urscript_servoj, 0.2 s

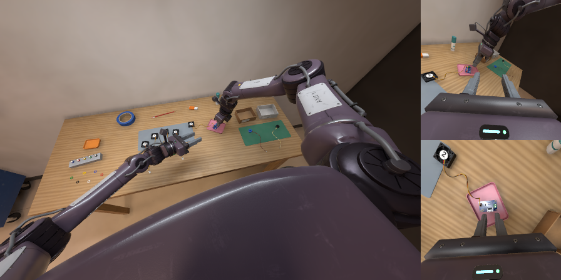R joints 80 38 -122 64 -40 8 -82, 588 -307 57, 18 9 -98, 42 -91 -1, 17. L joints 38 30 -75 84 -13 18 -122, 481 -114 173, 21 -95 -22, -91 -27 33, 50. Torso joints 861. Camera 119 -29 756, 47 -21 -86, -41 -91 0
servoj([1.3978, 0.6680, -2.1351, 1.1110, -0.6937, 0.1329, -1.4389]) # right
rq_move(216) # right
servoj([0.6624, 0.5224, -1.3156, 1.4697, -0.2333, 0.3144, -2.1318]) # left
rq_move(140) # left
set_torso([0.861])

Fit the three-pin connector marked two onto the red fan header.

servoj([1.4851, 0.7364, -2.1242, 1.2250, -0.7641, 0.1142, -1.4310]) # right
rq_move(139) # right
